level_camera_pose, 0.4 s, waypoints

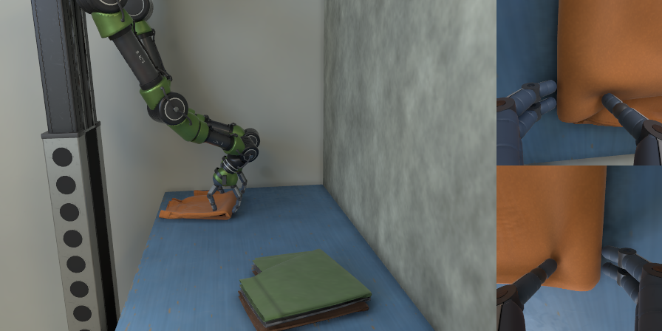R -105 572 1655, -7 100 0, 100 7 -6, 54, tips 0 -36 146, 12 35 147, -12 36 147. L -88 572 1845, -7 100 0, -100 -7 6, 55, tips 0 36 145, 12 -35 146, -12 -35 146. Base. Camera 1408, -1 24 97, 100 3 0
R474643664493600500600507494054t500500500i500500500m500500500 L478643711493600500400493506055t500500500i500500500m500500500 B500500500

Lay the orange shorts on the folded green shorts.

R474644663490599501599510494055 L478644711490599501401490506056t500501500
